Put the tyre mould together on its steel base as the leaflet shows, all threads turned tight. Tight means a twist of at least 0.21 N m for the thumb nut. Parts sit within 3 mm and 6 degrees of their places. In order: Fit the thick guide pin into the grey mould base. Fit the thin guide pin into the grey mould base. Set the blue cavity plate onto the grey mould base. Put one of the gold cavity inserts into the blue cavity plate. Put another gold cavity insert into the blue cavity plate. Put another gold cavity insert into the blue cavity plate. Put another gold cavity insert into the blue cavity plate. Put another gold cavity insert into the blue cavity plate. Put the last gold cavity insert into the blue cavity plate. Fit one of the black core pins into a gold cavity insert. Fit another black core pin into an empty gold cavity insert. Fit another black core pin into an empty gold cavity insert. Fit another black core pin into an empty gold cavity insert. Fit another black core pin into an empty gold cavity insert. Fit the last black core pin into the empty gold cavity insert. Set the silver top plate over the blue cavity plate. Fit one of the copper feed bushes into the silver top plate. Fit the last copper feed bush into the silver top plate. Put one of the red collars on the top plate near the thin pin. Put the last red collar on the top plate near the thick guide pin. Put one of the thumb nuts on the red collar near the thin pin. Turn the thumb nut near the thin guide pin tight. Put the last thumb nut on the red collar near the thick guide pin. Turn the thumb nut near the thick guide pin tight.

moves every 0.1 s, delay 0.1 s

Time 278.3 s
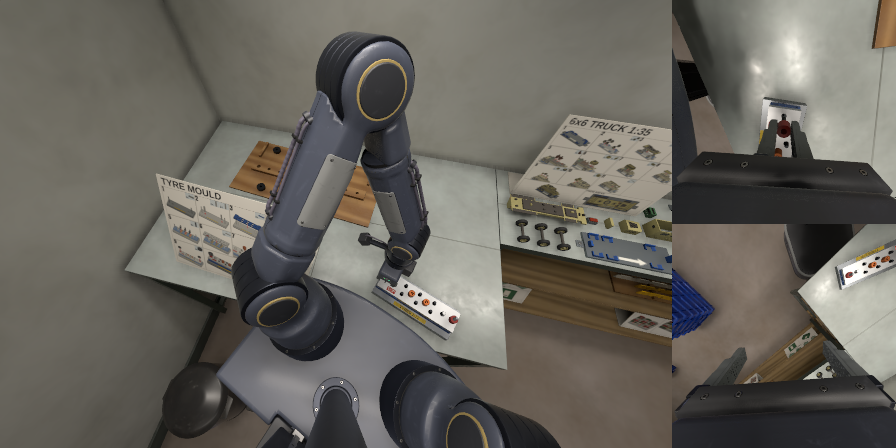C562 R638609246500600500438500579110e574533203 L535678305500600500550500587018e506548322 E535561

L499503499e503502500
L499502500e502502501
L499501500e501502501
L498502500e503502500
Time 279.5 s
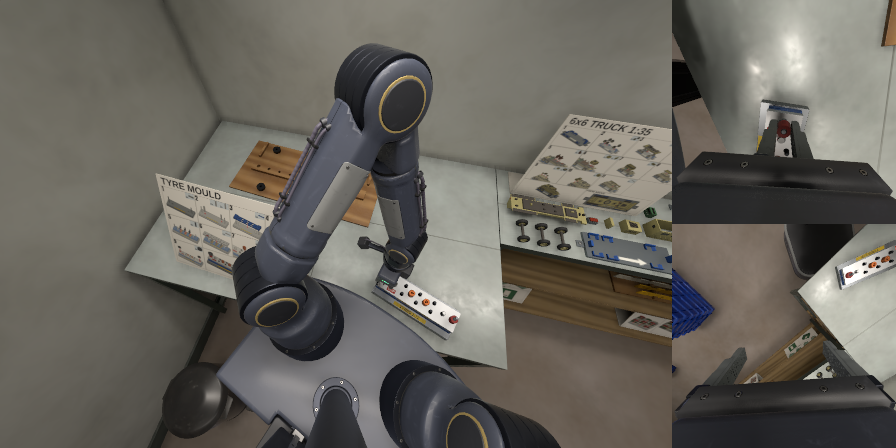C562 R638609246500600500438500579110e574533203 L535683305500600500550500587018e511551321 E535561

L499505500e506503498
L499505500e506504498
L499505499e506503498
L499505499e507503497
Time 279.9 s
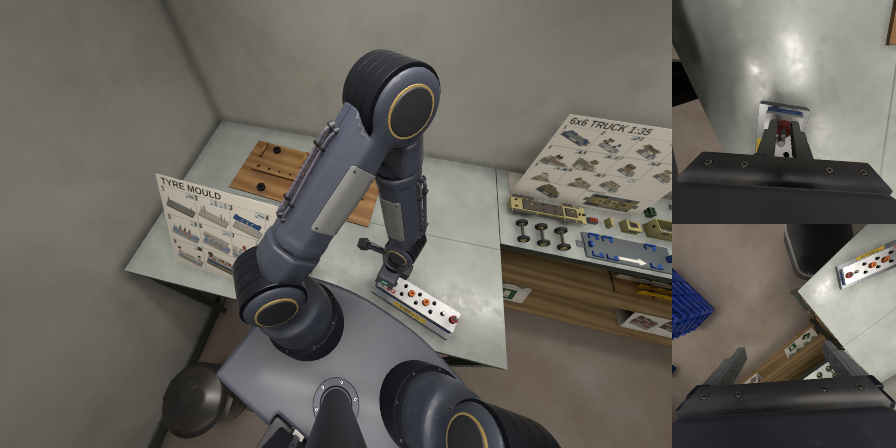C562 R638609246500600500438500579110e574533203 L535686305500600500550500587018e514553320 E535561

L499505500e507503497
L499503500e504502499
L499500500
hold
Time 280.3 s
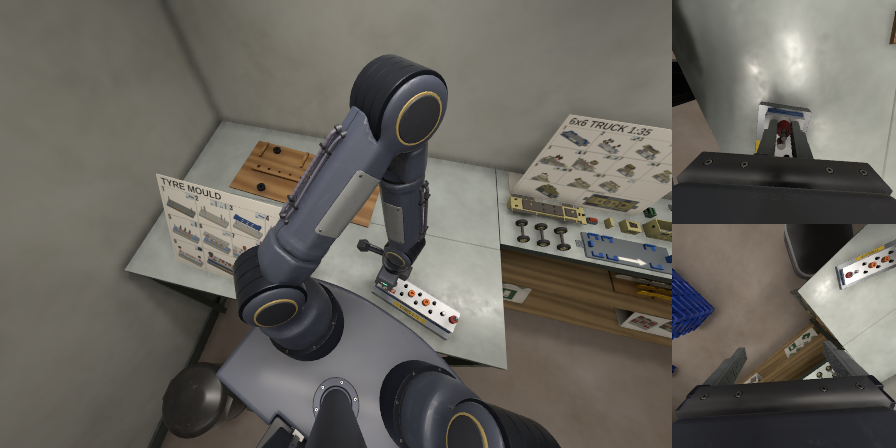C562 R638609246500600500438500579110e574533203 L535687305500600500550500587018e516554319 E535561

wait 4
L499500500500500500522
hold
hold
hold
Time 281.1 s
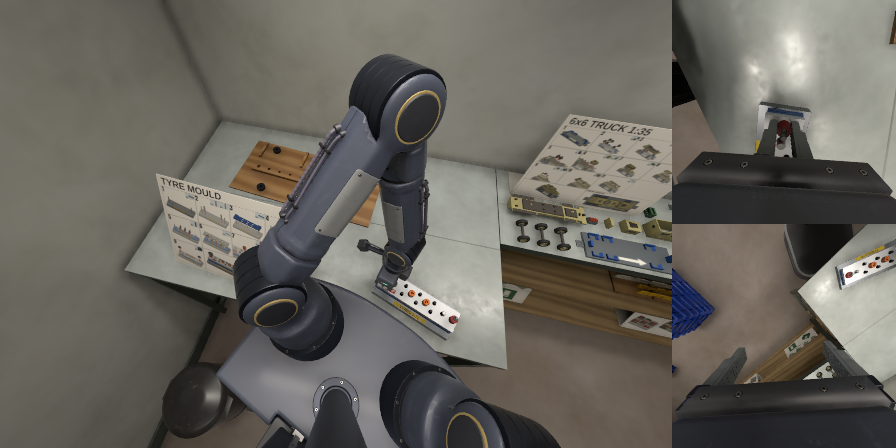C562 R638609246500600500438500579110e574533203 L535687305500600500550500586018e516554320 E535561

hold
L499499499501500499500
L498498499
L498493499500500500500
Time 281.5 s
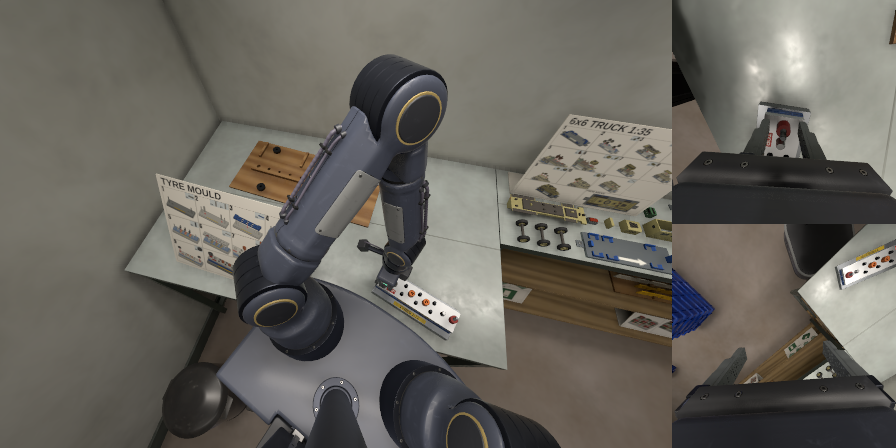C562 R638609246500600500438500579110e574533203 L535687305500600500550500587040e517554318 E535561

L498486501
L497477503
L494471507
L486475518500498500500
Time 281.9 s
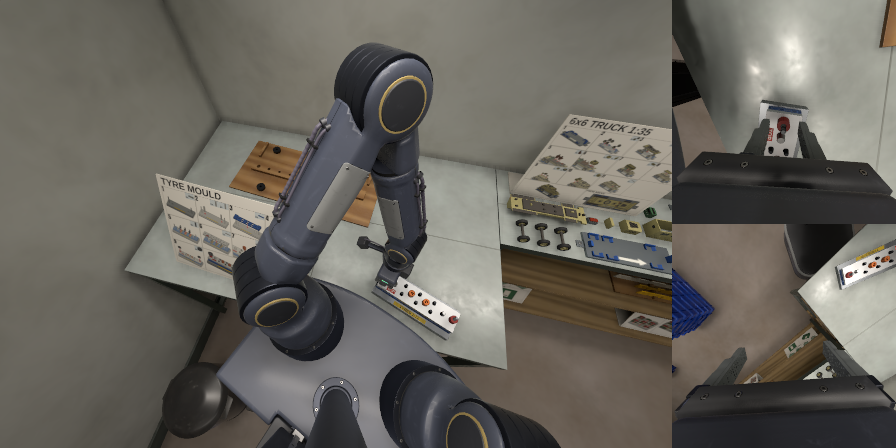C562 R638609246500600500438500579110e574533203 L534681306500600500550500587040e509550321 E535561

L478483531500494500500
L472492539500491500500
L469497544500489500500
L468499544500487500500
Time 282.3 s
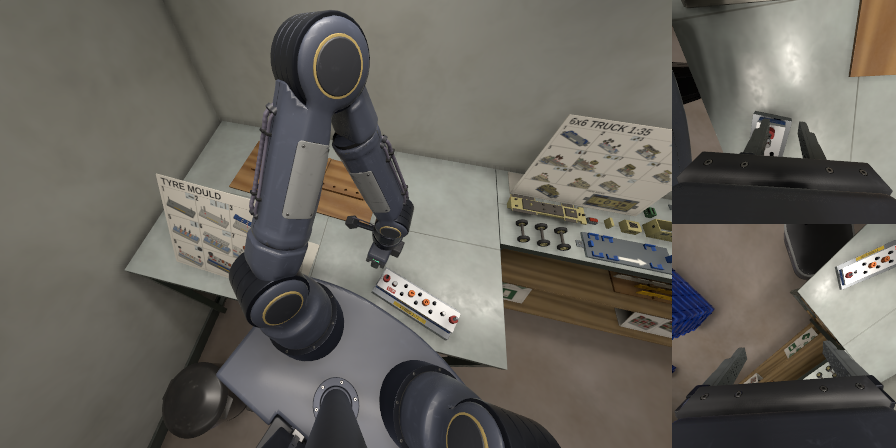C562 R638609246500600500438500579110e574533203 L526673318500600500543500590040e491545327 E535561

L467499544500486500500
L467499542500485500500
L467499541501485500500
L464500541501484500500
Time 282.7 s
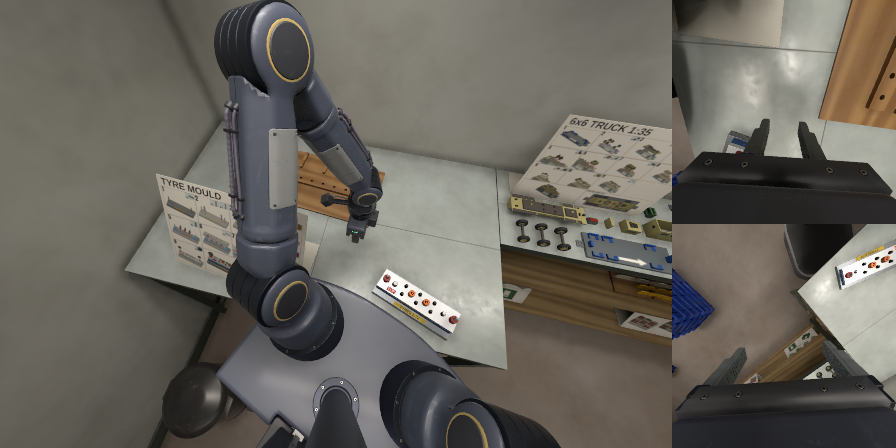C562 R638609246500600500438500579110e575533203 L512673337500600500523500597040e475546332 E535561

L463500540500483500500
L462499539500483500500
L461499537500483500500
L460499535501483500500
